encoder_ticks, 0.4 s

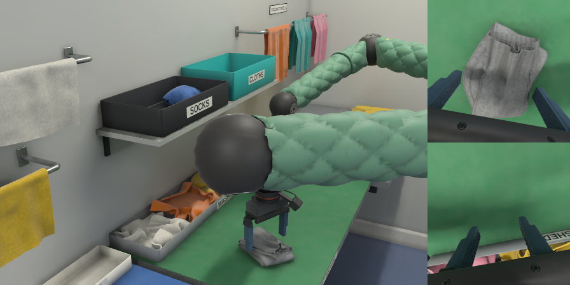R joints 95 44 -107 117 80 -74 74, 688 -145 103, 9 0 -100, 0 100 0, 60. L joints 99 49 -122 127 78 -66 54, 581 190 36, 0 0 -100, 42 91 0, 110. Torso joints 649. Base. Camera 206 1148 684, 46 -82 -34, -88 -48 -1
3124,2554,826,3383,2963,1202,2895,60,3174,2603,655,3494,2938,1300,2666,110,649,0,0,2048

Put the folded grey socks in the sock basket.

3122,2553,825,3383,2961,1204,2895,60,3153,2596,647,3483,2914,1314,2671,110,652,0,0,2048
